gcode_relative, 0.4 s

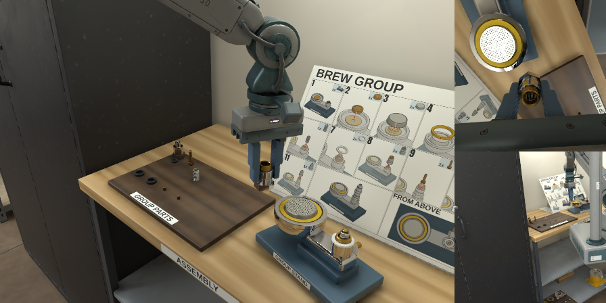R 641 94 139, -1 -1 -100, -100 -6 1, 28. Camera 412 -429 468, 26 85 -45, 96 -29 0

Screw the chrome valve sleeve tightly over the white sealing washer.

G91 G1 X32.4 Y-80.1 Z15.5 A0.1 B0.2 C33.8 S18.1
